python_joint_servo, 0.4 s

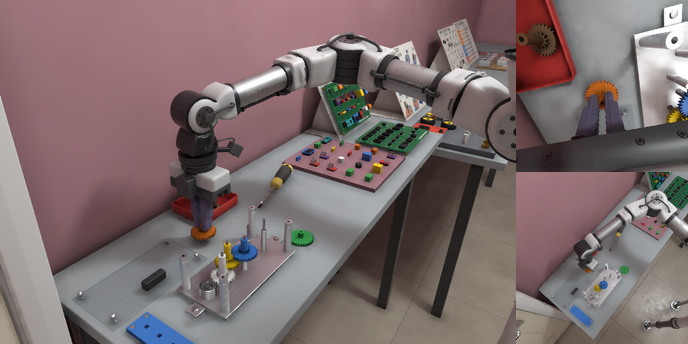R joints -2 99 -99 94 -81 81 -15, 601 405 845, 0 -1 -100, -95 -32 0, 10. Torso joints 590. Base. Camera 12 692 1275, 73 -52 -44, -58 -82 1
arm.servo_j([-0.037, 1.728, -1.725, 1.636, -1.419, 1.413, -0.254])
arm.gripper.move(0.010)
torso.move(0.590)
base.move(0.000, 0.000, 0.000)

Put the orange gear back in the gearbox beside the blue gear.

arm.servo_j([-0.026, 1.813, -1.637, 1.626, -1.328, 1.501, -0.268])
arm.gripper.move(0.000)
